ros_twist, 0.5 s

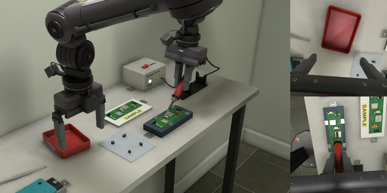R 419 26 899, 3 10 -99, 95 -31 0, 18. L 581 313 863, 0 0 -100, -32 -95 0, 110. Base. Camera 153 960 1358, 33 -82 -46, -92 -38 1

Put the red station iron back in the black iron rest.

right_twist: {linear: {x: -0.017, y: 0.004, z: -0.017}, angular: {x: 0.00, y: 0.00, z: 0.00}}
right_gripper: {position: 0.000}
left_twist: {linear: {x: 0.000, y: 0.000, z: 0.000}, angular: {x: 0.00, y: 0.00, z: 0.00}}
left_gripper: {position: 0.110}
cmd_vel: {linear: {x: 0.000, y: 0.000}, angular: {z: 0.000}}
